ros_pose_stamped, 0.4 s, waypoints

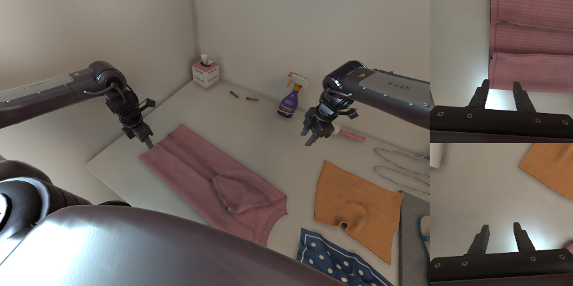R 628 -188 100, 0 0 -100, -93 -36 0, 43. L 386 415 99, 0 0 -100, -34 -94 0, 42. Base. Head 20 54. Camera 125 26 628, 54 20 -81, 34 -94 0
right_pose: {position: {x: 0.6281, y: -0.1880, z: 0.1000}, orientation: {x: -0.824, y: 0.566, z: -0.001, w: 0.001}}
right_gripper: {position: 0.0430}
left_pose: {position: {x: 0.3864, y: 0.4155, z: 0.0988}, orientation: {x: 0.985, y: -0.174, z: 0.002, w: 0.001}}
left_gripper: {position: 0.0423}
base: {forward: 0.0000, left: 0.0000, turn_left: 0.000}
head: {pan: 0.350, tilt: 0.947}

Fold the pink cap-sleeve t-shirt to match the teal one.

right_pose: {position: {x: 0.6281, y: -0.1871, z: 0.1001}, orientation: {x: -0.824, y: 0.566, z: -0.001, w: 0.001}}
left_pose: {position: {x: 0.4115, y: 0.3911, z: 0.0984}, orientation: {x: 0.978, y: -0.207, z: 0.001, w: 0.003}}
base: {forward: -0.0004, left: 0.0016, turn_left: 0.057}
